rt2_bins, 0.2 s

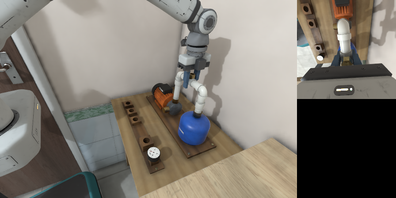R 725 -168 248, 1 -2 -100, 98 -19 2, 32. Base. Camera 312 -488 514, 45 69 -57, 84 -54 1

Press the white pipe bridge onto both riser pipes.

0 128 128 129 128 127 128 254 128 128 128
